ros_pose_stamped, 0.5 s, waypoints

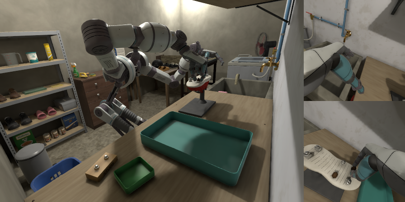R 663 -300 225, 1 2 -100, 94 -33 0, 5, tips 22 41 153, 24 77 154, 9 56 79. L 797 208 222, 19 -71 -68, -97 -23 -3, 119, tips 21 13 152, 30 -130 154, 6 -130 154. Camera 648 -1240 467, -27 89 -37, 96 25 -8
right_pose: {position: {x: 0.6628, y: -0.2996, z: 0.2246}, orientation: {x: -0.815, y: -0.579, z: -0.010, w: 0.005}}
right_gripper: {position: 0.0052}
right_thumb: {thumb_x: 0.0219, thumb_y: 0.0406, thumb_z: 0.1525}
right_index: {index_x: 0.0236, index_y: 0.0770, index_z: 0.1539}
right_middle: {middle_x: 0.0089, middle_y: 0.0555, middle_z: 0.0786}
left_pose: {position: {x: 0.7966, y: 0.2081, z: 0.2217}, orientation: {x: 0.716, y: -0.572, z: 0.323, w: 0.236}}
left_gripper: {position: 0.1190}
left_thumb: {thumb_x: 0.0213, thumb_y: 0.0135, thumb_z: 0.1519}
left_index: {index_x: 0.0299, index_y: -0.1296, index_z: 0.1536}
left_middle: {middle_x: 0.0058, middle_y: -0.1301, middle_z: 0.1545}

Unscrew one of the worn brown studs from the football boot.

right_pose: {position: {x: 0.6622, y: -0.2976, z: 0.2226}, orientation: {x: -0.998, y: -0.070, z: -0.006, w: 0.003}}
right_gripper: {position: 0.0036}
right_thumb: {thumb_x: 0.0219, thumb_y: 0.0403, thumb_z: 0.1525}
right_index: {index_x: 0.0246, index_y: 0.0732, index_z: 0.1529}
right_middle: {middle_x: 0.0090, middle_y: 0.0553, middle_z: 0.0789}
left_pose: {position: {x: 0.7965, y: 0.2086, z: 0.2216}, orientation: {x: 0.716, y: -0.572, z: 0.323, w: 0.236}}
